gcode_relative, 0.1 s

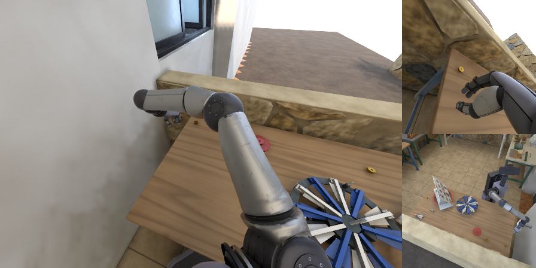R 617 -124 115, 4 1 -100, 27 -96 0, 17, tips 13 25 105, 19 54 105, 6 54 105, -8 34 55. Base. Head -26 46. Camera 126 -35 538, 63 -30 -72, -43 -90 0

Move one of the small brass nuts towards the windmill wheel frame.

G91 G1 X0.0 Y0.0 Z0.0 A0.0 B0.0 C0.0 S17.0
M100 (base) 4.1 2.4 0.0
